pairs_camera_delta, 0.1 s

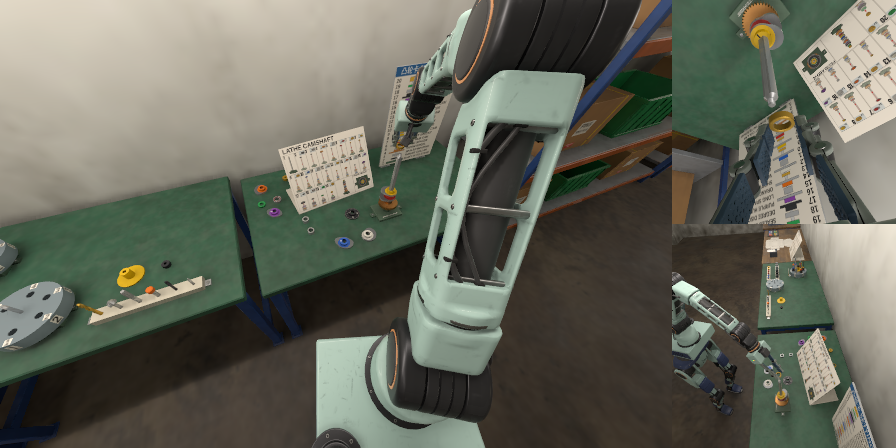R 228 -288 779, 6 7 100, -99 -8 7, 28. Base. Camera 803, 0 -63 -78

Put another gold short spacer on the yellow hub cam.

position x=+7 y=-1 z=+5 rotation rx=+0.3 ry=+0.4 rz=+0.0 grip=-28
